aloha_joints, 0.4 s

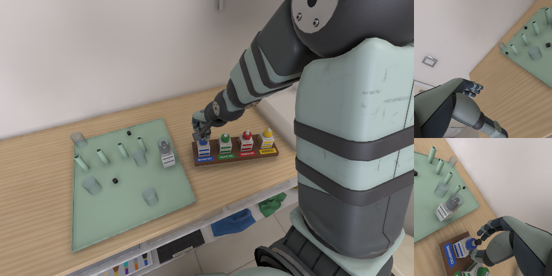R joints 161 0 -13 130 -10 5 -8, 466 -251 157, 0 0 -100, 100 -1 0, 27, tips 13 19 104, 20 59 105, 5 59 105, -8 33 55. L joints 158 -8 -42 124 -39 -5 -15, 456 326 204, 0 0 -100, -100 0 0, 81, tips 13 10 103, 18 -89 104, 3 -89 105, -11 -90 102. Torso joints 668. Base. Head -33 48. Camera 119 -43 599, 56 -36 -75, -54 -84 0
[2.754, -0.139, -0.731, 2.162, -0.680, -0.091, -0.258, 1.00, 0.013, 0.010, 0.103, 0.018, -0.089, 0.104, 0.003, -0.089, 0.105, -0.011, -0.090, 0.102, 2.805, 0.003, -0.229, 2.263, -0.183, 0.091, -0.140, 0.33, 0.013, 0.019, 0.104, 0.020, 0.059, 0.105, 0.005, 0.059, 0.105, -0.008, 0.033, 0.055, 0.668, 0.000, 0.000, 0.000, -0.574, 0.845]

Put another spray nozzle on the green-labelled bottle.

[2.747, -0.127, -0.734, 2.153, -0.681, -0.092, -0.262, 1.00, 0.013, 0.010, 0.103, 0.018, -0.089, 0.104, 0.003, -0.089, 0.105, -0.011, -0.090, 0.102, 2.804, -0.006, -0.220, 2.259, -0.178, 0.089, -0.128, 0.34, 0.013, 0.019, 0.104, 0.020, 0.058, 0.105, 0.005, 0.060, 0.105, -0.008, 0.033, 0.055, 0.668, 0.016, 0.052, 0.000, -0.574, 0.845]
